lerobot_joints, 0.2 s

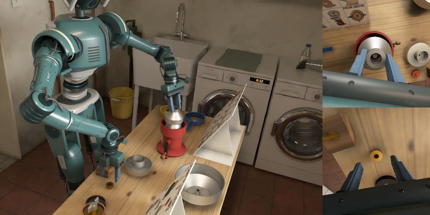R joints 65 62 -109 112 -121 58 -26, 328 -285 60, 0 0 -100, 100 -5 0, 60. L joints 59 33 -67 109 -125 90 44, 467 94 234, 26 -11 -96, -39 -92 0, 39. Torso joints 497. Base. Camera 840 -1184 914, -29 84 -46, 93 36 7
{"right_j1.pos": 64.7, "right_j2.pos": 62.1, "right_j3.pos": -109.5, "right_j4.pos": 112.1, "right_j5.pos": -120.9, "right_j6.pos": 57.9, "right_j7.pos": -26.0, "right_grip.pos": 55, "left_j1.pos": 58.9, "left_j2.pos": 33.2, "left_j3.pos": -67.3, "left_j4.pos": 109.1, "left_j5.pos": -125.1, "left_j6.pos": 90.3, "left_j7.pos": 44.1, "left_grip.pos": 36, "t1.pos": 496.5, "forward.pos": 0.0, "left.pos": 0.0, "turn_left.pos": 0.0}

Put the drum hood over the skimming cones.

{"right_j1.pos": 62.6, "right_j2.pos": 60.4, "right_j3.pos": -109.8, "right_j4.pos": 109.2, "right_j5.pos": -122.1, "right_j6.pos": 55.8, "right_j7.pos": -25.9, "right_grip.pos": 40, "left_j1.pos": 58.0, "left_j2.pos": 33.2, "left_j3.pos": -67.9, "left_j4.pos": 108.4, "left_j5.pos": -126.2, "left_j6.pos": 89.0, "left_j7.pos": 43.9, "left_grip.pos": 30, "t1.pos": 496.5, "forward.pos": -0.1, "left.pos": 0.0, "turn_left.pos": 0.0}
